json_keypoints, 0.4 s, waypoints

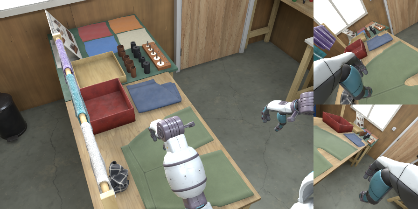R 499 -197 192, 1 0 -100, 100 -9 1, 46, tips 21 25 153, 30 91 155, 6 91 154. L 722 292 197, 0 0 -100, -100 8 0, 46, tips 21 -25 153, 30 -91 155, 6 -91 154. Base. Camera 65 724 1221, 60 -38 -71, -57 -82 -4
{"right": {"points": [498.4, -196.8, 311.5, 466.5, -194.4, 191.3, 531.9, -200.0, 191.8], "thumb": [21.4, 24.7, 153.3], "index": [29.7, 90.7, 155.0], "middle": [6.0, 91.0, 154.5]}, "left": {"points": [722.4, 291.9, 316.6, 689.2, 294.4, 196.7, 754.7, 289.0, 196.5], "thumb": [21.5, -24.8, 153.3], "index": [29.7, -90.8, 155.0], "middle": [6.0, -91.0, 154.4]}, "base": [0.0, 0.0, 0.000]}

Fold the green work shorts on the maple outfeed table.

{"right": {"points": [487.4, -66.8, 258.1, 455.4, -60.9, 138.0, 520.1, -71.4, 138.2], "thumb": [21.6, 24.8, 153.3], "index": [29.7, 90.0, 155.0], "middle": [5.9, 91.6, 154.5]}, "left": {"points": [651.7, 378.3, 269.0, 619.3, 383.0, 149.0, 684.1, 372.6, 149.0], "thumb": [21.6, -24.8, 153.3], "index": [29.7, -90.0, 155.0], "middle": [6.0, -90.9, 154.5]}, "base": [0.0, -0.1, 0.000]}
